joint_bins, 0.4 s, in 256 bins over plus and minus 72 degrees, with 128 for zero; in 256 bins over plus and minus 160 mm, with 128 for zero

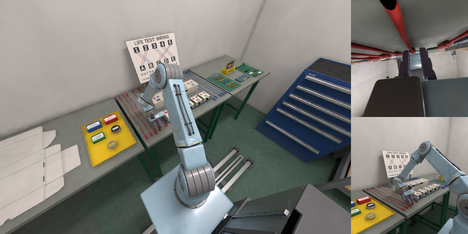R joints 21 52 23 99 -44 94 -15, 456 -50 867, -71 3 -71, -5 -100 1, 20. Torso joints 511. Base. Camera 3 137 1497, 54 -40 -74, -60 -80 0

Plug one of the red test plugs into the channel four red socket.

128 128 128 129 128 126 129 0 128 128 128 128
